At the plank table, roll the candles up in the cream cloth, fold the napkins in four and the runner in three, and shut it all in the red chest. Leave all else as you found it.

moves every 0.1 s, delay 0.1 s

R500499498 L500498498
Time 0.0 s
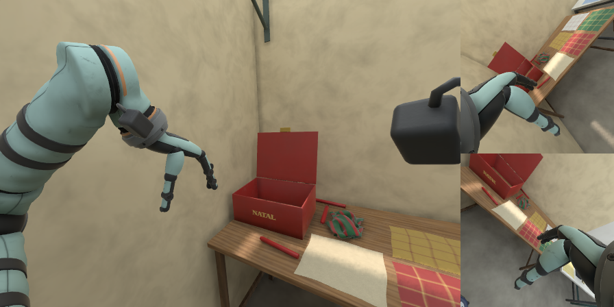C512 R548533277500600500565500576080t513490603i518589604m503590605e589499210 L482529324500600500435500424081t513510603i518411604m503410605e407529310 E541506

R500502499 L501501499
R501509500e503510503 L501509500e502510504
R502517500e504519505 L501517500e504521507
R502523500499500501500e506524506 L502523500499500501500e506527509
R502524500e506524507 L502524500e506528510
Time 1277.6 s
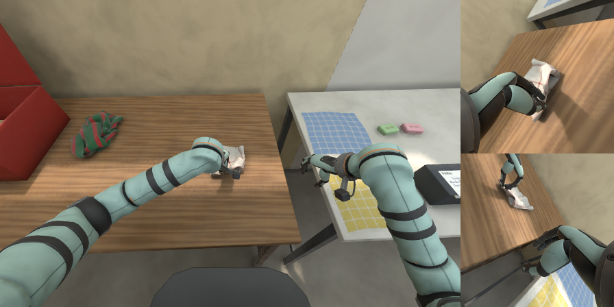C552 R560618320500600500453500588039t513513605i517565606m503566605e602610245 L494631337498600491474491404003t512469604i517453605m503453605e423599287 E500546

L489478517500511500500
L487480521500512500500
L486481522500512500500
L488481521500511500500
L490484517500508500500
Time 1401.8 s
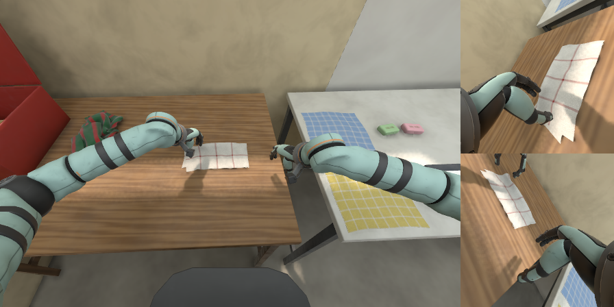C552 R543620329500600501458500591071t512497605i517581606m503581605e620573271 L471626354500600500453500412046t512490604i518432605m503431605e402581289 E500546

R513496486499495500500 L509500503500517500500
R507498492 L508501503500517500500
L508501503500516499500
L508500503500516499500
L508500502500517500500
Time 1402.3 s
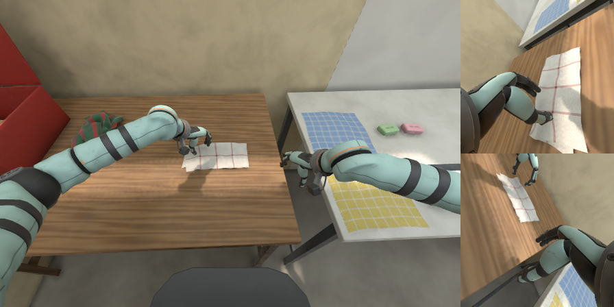C552 R548619324500600500452500588071t512497605i517581606m503581605e623570267 L476627357500600500427500431046t512490604i518432605m503431605e405580292 E500546

L509500502501517500500
R500498499 L509500503501517500500
L508500503500517500500
L508500503500517500500
L508500502500517500500
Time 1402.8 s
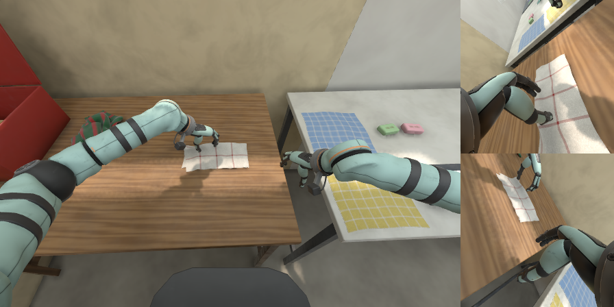C552 R548619324500600500452500588071t512497605i517581606m503581605e623570267 L481627359500600500409500459046t512490604i518432605m503431605e413579296 E500546

L508500503500517500500
L508500503500516500500
L509500502500516500500
L507499502500513500500
L504499500500509500500
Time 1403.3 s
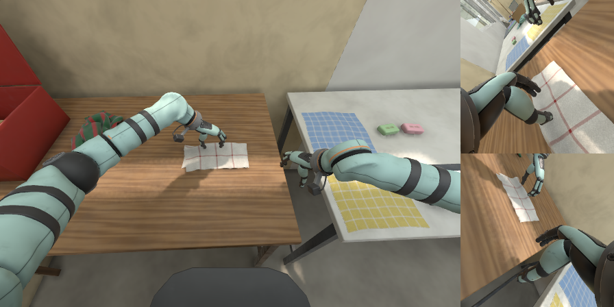C552 R548619324501600500452500588071t512497605i517581606m503581605e623570267 L486628361500600500401500489046t512490604i518432605m503431605e424578300 E500546

L502499499
L500499499501501500500
hold
hold
hold
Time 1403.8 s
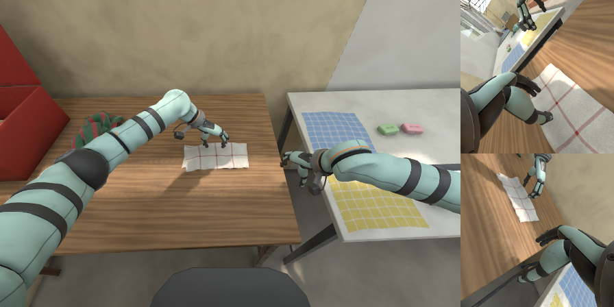C552 R548619324500600500452500588071t512497605i517581606m503581605e623570267 L487629361500600500400500495046t512490604i518432605m503431605e425578301 E500546

hold
R499499499 L498498499
R498499499 L498498498
hold
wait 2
L501509496500497500500
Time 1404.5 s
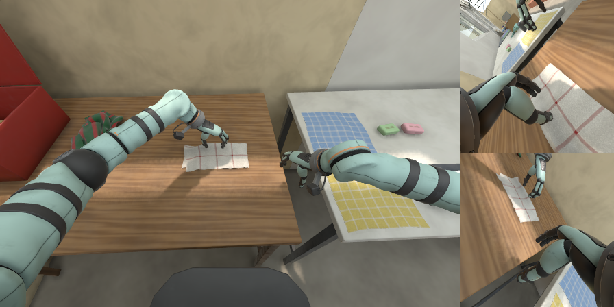C552 R547619324500600500452500588071t512497605i517581606m503581605e623570267 L487629361500600500400500495046t512490604i518432605m503431605e425578301 E500546

L503520494500494500500
L502519495
L500513497
L499508499
L499504499
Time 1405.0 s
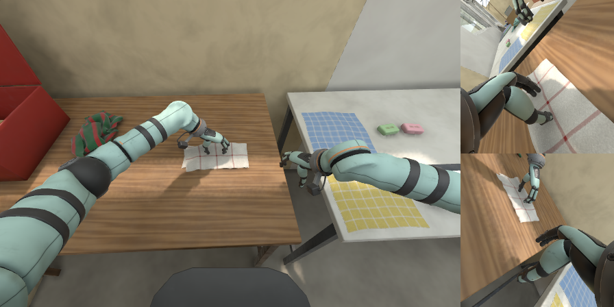C552 R547619324500600500452500588071t512497605i517581606m503581605e623570267 L488637359500600500400500490046t512490604i518432605m503431605e426583299 E500546

hold
hold
hold
L499500499
L500502499
L500502498
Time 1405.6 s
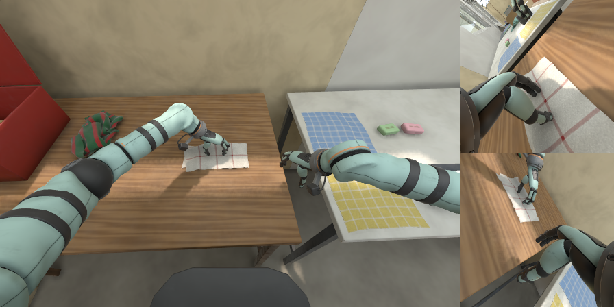C552 R547619324500600500452500588071t512497605i517581606m503581605e623570267 L488639360500600500400500490046t512490604i518432605m503431605e427583299 E500546

L499503498
L499504499
hold
hold
hold
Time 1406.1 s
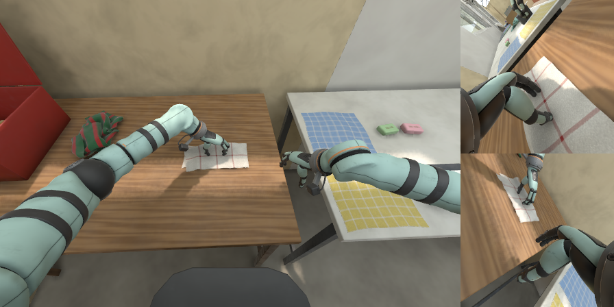C552 R547619325500600500452500588071t512497605i517581606m503581605e623570268 L488639360500600500400500490045t512490604i518432605m503432605e427584299 E500546

L499503498t501494500i500505500m500504500
L500503498
Li500505500m500505500
Lt500495500i500505500m500504500
Lt500495500m500504500
L499502499i500505500m500504500
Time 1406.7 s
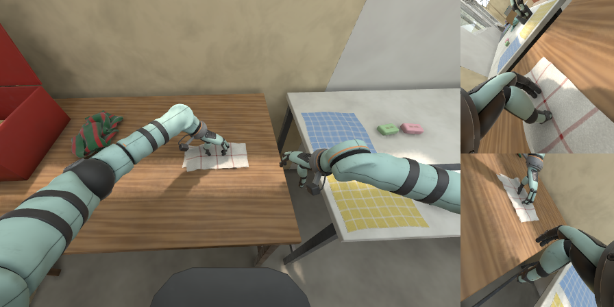C552 R547619325500600500452500588071t512497605i517581606m503581605e623570268 L488639360500600500400500490038t512487604i518436605m503437605e427584299 E500546

Lt500495500i500505500m500504500
L499503499m500504500
Lt500495500i500505500m500504500
Li500505500m500504500
Lt500495500i500505500m500504500
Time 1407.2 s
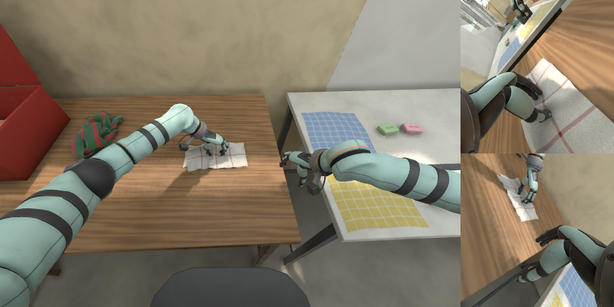C552 R547619325500600500452500588071t512497605i517581606m503581605e623570268 L488639360500600500400500490030t512484604i518441605m503443605e427584299 E500546

Lt500495500i500505500m500504500
L499502498t500495500i500505500m500504500
Lt500494500i500505500m500504500
L499503499t501494500i500505500m500504500
Lt501494500i500506500m500504500
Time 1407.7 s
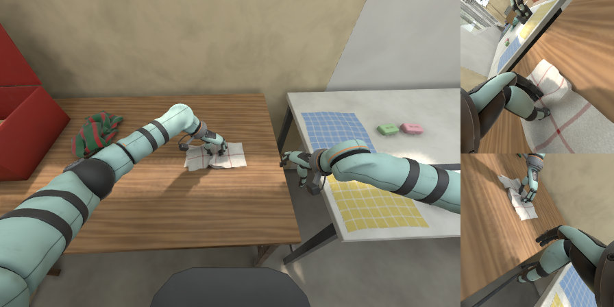C552 R547619325500600500452500588071t512497605i517581606m503581605e623570268 L488639360500600500400500490020t512480605i518447606m503449605e427583299 E500546

Lt501494500i500506500m500504501
Lt500493500i500506500m500505501
L499503498t500493500i500506500m500505500
Lt500494499i500507499m500506499
Lt500497499i500508498m500506499
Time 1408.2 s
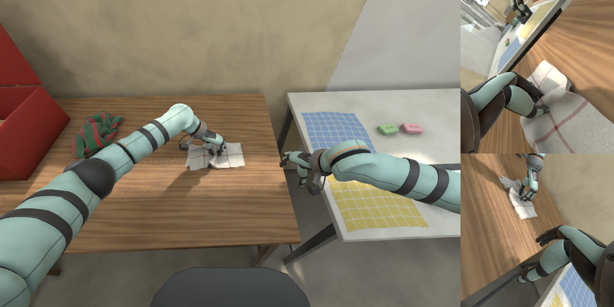C552 R547619325500600500452500588071t512497605i517581606m503581605e623570268 L488639360500600500400500490009t512476606i518454606m503455606e427583299 E500546

Li500507498m500506500
L500502499t501496499i500501500m501500500
Lt502486496i499506497m501502498
Lt503475491i498512494m501505496
L499503498t504470487i498516491m500508495
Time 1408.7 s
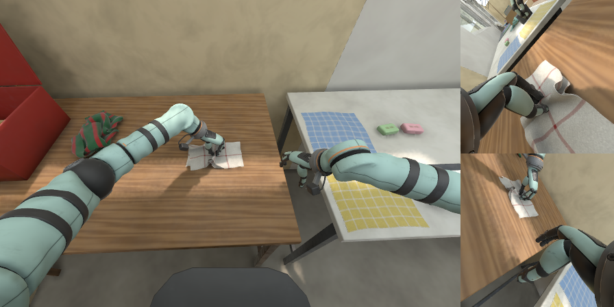C552 R547619325500600500452500588071t512497605i517581606m503581605e623570268 L488639360500600500400500490001t513473604i518460605m504459605e427583299 E500546

L500502498i498516492
hold
L501503499
hold
Li498517491
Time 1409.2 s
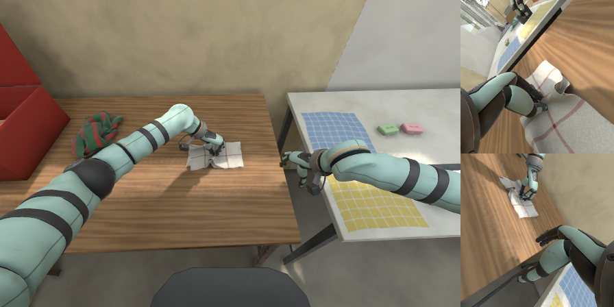C552 R547619325500600500452500588071t512497605i517581606m503581605e623570268 L488639360500600500400500490000t512472604i517460605m502459605e427584299 E500546

L501502499
hold
L501503499
L501503498
L501502498
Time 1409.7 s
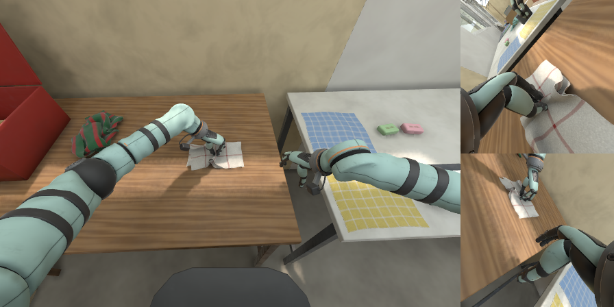C552 R547619325500600500452500588071t512497605i517581606m503581605e623570268 L489639360500600500400500490000t512472604i518460605m502459605e428583299 E500546

hold
L501503499
hold
hold
L500502499
hold
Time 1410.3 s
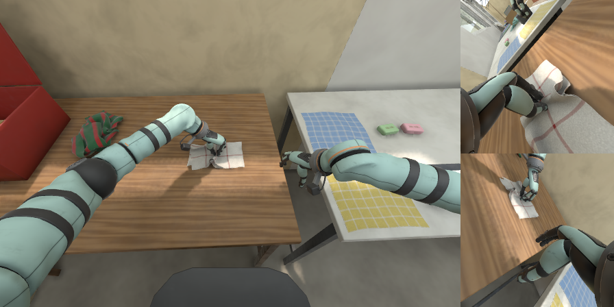C552 R547619325500600500452500588071t512497605i517581606m503581605e623570268 L489639360500600500400500490000t512472604i518460605m502459605e428583299 E500546

L500503498
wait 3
L500499499
L499495499
L499489499
L500485498500500500500
L500485498t504471487m502509496
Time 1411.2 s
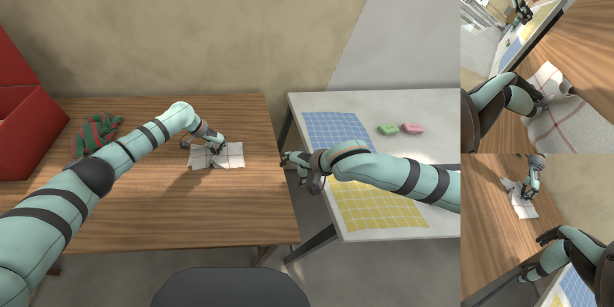C552 R547619324500600500452500588071t512497605i517581606m503581605e623570267 L489635359500600500400500490000t512471604i518460605m502459605e426582299 E500546

L499486498
L499491499
L500496499
hold
hold
hold
